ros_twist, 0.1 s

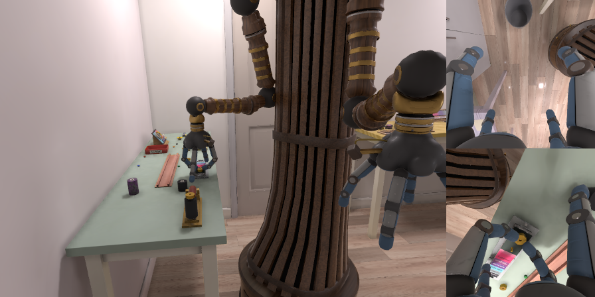R 344 -307 34, 0 0 -100, 54 -84 0, 17, tips 0 -19 163, 131 0 169, 1 18 162, -127 0 172. L 492 466 146, 0 0 -100, 0 -100 0, 195, tips 0 110 179, 110 0 179, 0 -110 179, -110 0 179. Base. Camera 1095 537 445, -71 -65 -27, -67 74 -4

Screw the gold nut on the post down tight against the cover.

right_twist: {linear: {x: 0.000, y: 0.009, z: 0.000}, angular: {x: 0.00, y: 0.01, z: 1.31}}
right_gripper: {position: 0.018}
right_thumb: {thumb_x: 0.000, thumb_y: -0.020, thumb_z: 0.000}
right_index: {index_x: -0.017, index_y: 0.000, index_z: 0.008}
right_middle: {middle_x: -0.002, middle_y: 0.019, middle_z: 0.000}
right_ring: {ring_x: -0.012, ring_y: 0.000, ring_z: -0.012}
left_twist: {linear: {x: 0.000, y: 0.000, z: 0.000}, angular: {x: 0.00, y: 0.00, z: 0.00}}
left_gripper: {position: 0.195}
left_thumb: {thumb_x: 0.000, thumb_y: 0.000, thumb_z: 0.000}
left_index: {index_x: 0.000, index_y: 0.000, index_z: 0.000}
left_middle: {middle_x: 0.000, middle_y: 0.000, middle_z: 0.000}
left_ring: {ring_x: 0.000, ring_y: 0.000, ring_z: 0.000}
cmd_vel: {linear: {x: 0.000, y: 0.000}, angular: {z: 0.00}}
